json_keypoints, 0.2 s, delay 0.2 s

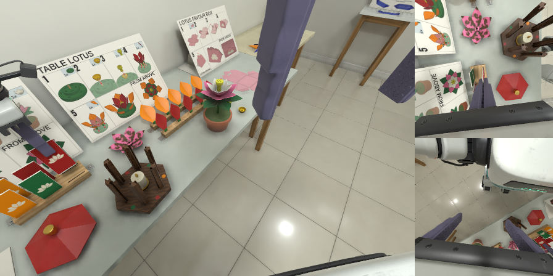R 263 -155 448, 0 0 -100, 0 100 0, 128. L 507 356 169, 0 0 -100, -76 -65 -1, 2. Base. Camera 147 -14 543, 65 -12 -75, -18 -98 0
{"right": {"points": [262.7, -155.4, 568.1, 262.5, -229.4, 448.1, 262.6, -81.4, 448.2]}, "left": {"points": [506.5, 355.5, 289.1, 498.8, 348.9, 169.0, 515.3, 363.0, 169.2]}, "base": [0.0, 0.0, 0.000]}

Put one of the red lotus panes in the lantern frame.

{"right": {"points": [262.4, -155.5, 568.6, 262.4, -229.4, 448.6, 262.4, -81.4, 448.6]}, "left": {"points": [500.8, 339.4, 367.2, 492.9, 333.5, 247.2, 508.3, 346.7, 247.2]}}
